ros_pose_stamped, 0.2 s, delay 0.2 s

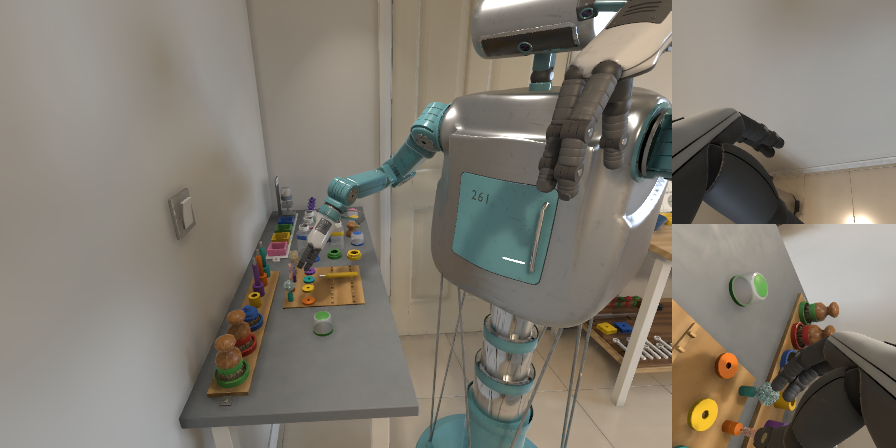R 335 -426 113, 26 -45 -86, 79 61 -8, 38, tips 15 21 124, 24 73 125, 7 73 126. L 396 231 492, 0 0 -100, -100 0 0, 96, tips 15 12 123, 21 -106 124, 4 -106 125. Base. Camera 751 355 570, -52 -77 -37, -82 57 -5
right_pose: {position: {x: 0.3345, y: -0.4258, z: 0.1126}, orientation: {x: 0.417, y: 0.868, z: -0.152, w: 0.222}}
right_gripper: {position: 0.0377}
right_thumb: {thumb_x: 0.0148, thumb_y: 0.0206, thumb_z: 0.1245}
right_index: {index_x: 0.0242, index_y: 0.0731, index_z: 0.1253}
right_middle: {middle_x: 0.0066, middle_y: 0.0734, middle_z: 0.1255}
left_pose: {position: {x: 0.3961, y: 0.2308, z: 0.4915}, orientation: {x: 0.707, y: -0.707, z: 0.000, w: 0.000}}
left_gripper: {position: 0.0960}
left_thumb: {thumb_x: 0.0152, thumb_y: 0.0120, thumb_z: 0.1231}
left_index: {index_x: 0.0212, index_y: -0.1057, index_z: 0.1242}
left_middle: {middle_x: 0.0041, middle_y: -0.1062, middle_z: 0.1253}
base: {forward: 0.0000, left: 0.0000, turn_left: 0.000}

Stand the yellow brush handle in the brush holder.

right_pose: {position: {x: 0.3078, y: -0.4296, z: 0.1070}, orientation: {x: 0.396, y: 0.909, z: -0.092, w: 0.092}}
right_gripper: {position: 0.0380}
right_thumb: {thumb_x: 0.0150, thumb_y: 0.0205, thumb_z: 0.1245}
right_index: {index_x: 0.0242, index_y: 0.0732, index_z: 0.1252}
right_middle: {middle_x: 0.0069, middle_y: 0.0739, middle_z: 0.1255}
left_pose: {position: {x: 0.3963, y: 0.2307, z: 0.4914}, orientation: {x: 0.707, y: -0.707, z: 0.000, w: 0.000}}
base: {forward: -0.0002, left: 0.0000, turn_left: 0.000}
